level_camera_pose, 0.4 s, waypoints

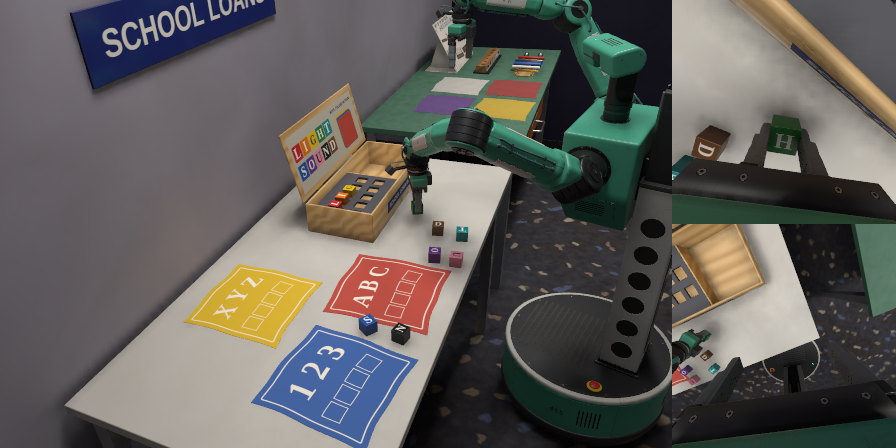R 389 530 1913, 0 100 0, 61 0 79, 110. L 204 910 1598, 0 100 0, -4 0 100, 34. Base. Camera 961, -4 52 86, 100 7 0
R597632728500600500561500579110 L551728650500600500496500600034 B500500500

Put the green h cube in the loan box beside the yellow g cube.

R598632728500600500561500579110 L547706652500600500508500600026
